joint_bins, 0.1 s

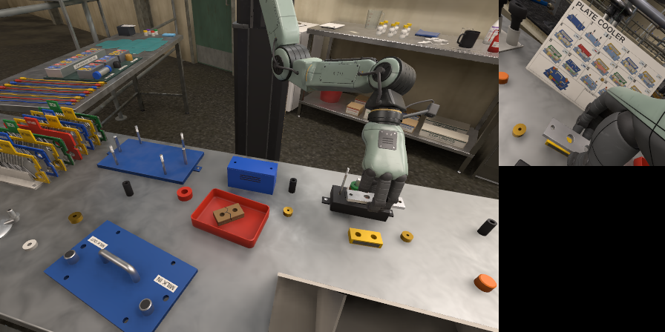R joints -42 27 79 -25 -78 44, 619 393 114, 1 2 -100, 100 -4 1, 28, tips 19 30 148, 31 76 151, 8 77 150, -13 51 68. Torso joints 715. Camera 1079 192 518, -77 -16 -62, -21 98 2

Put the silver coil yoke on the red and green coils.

124 124 141 127 119 127 29 128 128 128 128 128 128 128 128 128 128 128 128 128
